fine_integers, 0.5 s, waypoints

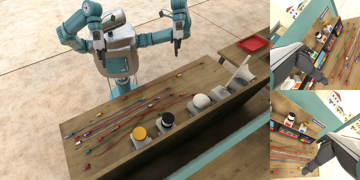R 472 10 511, 0 0 -100, 100 0 0, 72, tips 15 -12 123, 16 105 124, 6 43 74. L 392 392 469, 0 0 -100, -100 0 0, 72, tips 15 12 123, 16 -105 124, 6 -43 74. Base. Camera 1037 167 995, -58 -2 -81, 6 100 -7
47210,1005,51123,-22198,-22197,14,7174,1516,-1230,12299,1570,10545,12384,637,4343,7407,39246,39203,46913,22192,-22198,-14,7176,1519,1230,12299,1568,-10550,12382,578,-4342,7426,0,0,0

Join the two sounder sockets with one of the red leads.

47233,1006,51154,-22200,-22197,6,7092,1500,-1198,12309,1581,10561,12424,609,4345,7384,49980,38601,33712,23527,-25117,-6846,7089,1514,1197,12310,1580,-10565,12422,574,-4331,7485,-4,0,0
